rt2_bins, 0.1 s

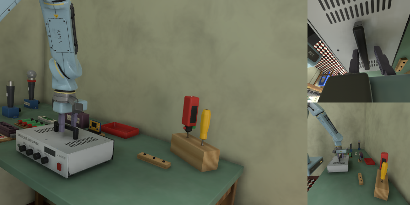R 439 -4 102, -1 0 -100, 100 0 -1, 34. Base. Camera -45 -663 352, 82 55 -18, 57 -82 10

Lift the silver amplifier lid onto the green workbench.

0 128 128 127 127 128 129 135 128 128 128
